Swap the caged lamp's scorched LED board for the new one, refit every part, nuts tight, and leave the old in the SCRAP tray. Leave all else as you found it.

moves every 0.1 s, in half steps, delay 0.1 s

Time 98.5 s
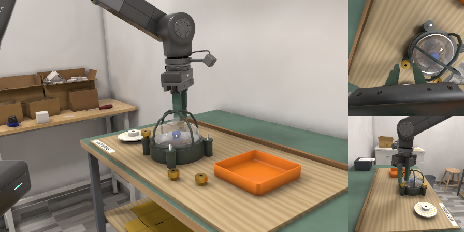C514 R501552458500600500447500415031e430437441

R498498500500616500500
R498498500500616500500
R498500498500618500500
R498502498500618500500
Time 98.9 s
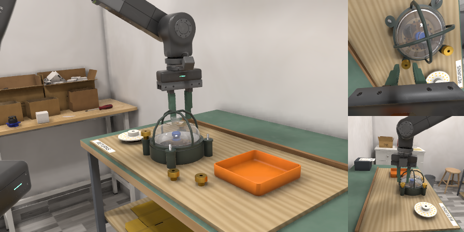C514 R501552458500600500401500488031e430437441

R498506498500616498500
R498510500500616498500
R496514499500608500469
R498510498500568500500
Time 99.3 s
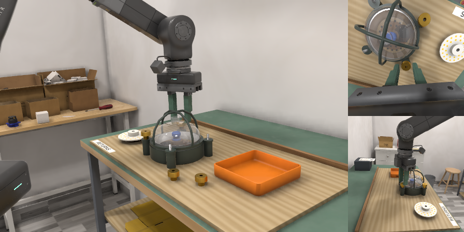C514 R501554458500600500420500560031e431437441

R498502498
R498498500500504500500
hold
hold
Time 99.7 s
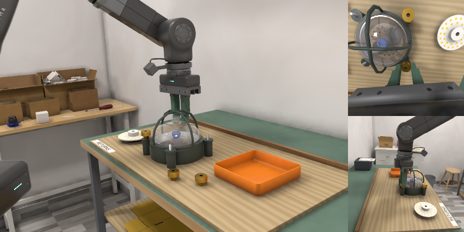C514 R501555458500600500433500575023e431438441

R498498498500492498500
R498498498500450498500
R498496498500406500500
R498496498500388500500
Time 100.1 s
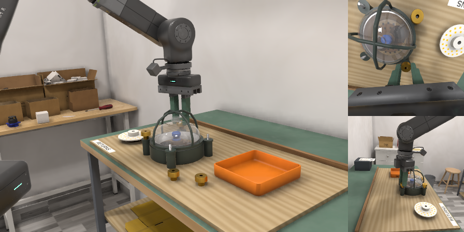C514 R501555458500600500417500555023e431438441

R498496500500384500500
R498496500500382500500
R498498500500384500500
R498496500500384500500
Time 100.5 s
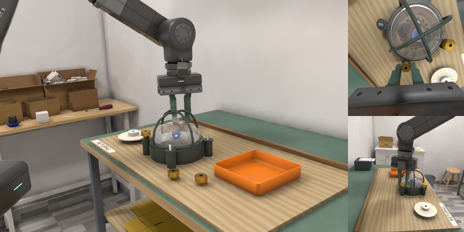C514 R501555458500600500408500461023e431438441

R498496500500382500500
R496496497500382500500
R496496497500382500500
R496496497500384500500
